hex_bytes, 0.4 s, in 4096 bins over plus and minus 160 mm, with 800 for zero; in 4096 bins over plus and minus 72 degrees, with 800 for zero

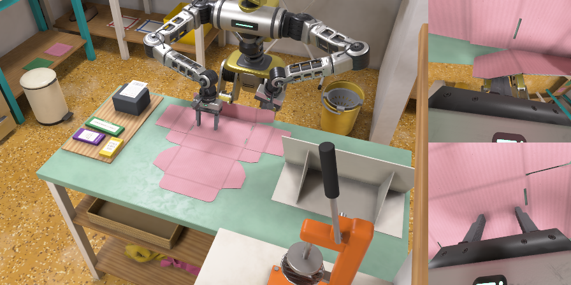R -54 1046 1204, -5 99 -14, -93 0 36, 65. L 181 1024 1258, -18 96 21, -90 -25 36, 0. Base. Camera 1062, -2 69 72, 100 2 0

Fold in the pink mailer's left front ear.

800800800800800800686B2778676F84D8697F4FF2800800800
